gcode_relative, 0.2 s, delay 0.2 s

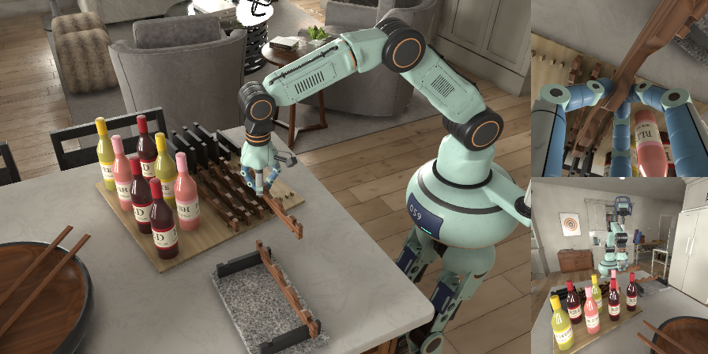R 588 -95 170, -2 -1 -100, 100 7 -2, 5, tips 0 -16 144, 5 6 141, -6 6 141. Base. Camera 995 812 954, -34 -73 -60, -90 43 -2

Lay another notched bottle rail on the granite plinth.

G91 G1 X0.0 Y0.0 Z0.0 A0.0 B0.0 C0.0 S19.3
M100 (base) 31.4 17.9 0.1
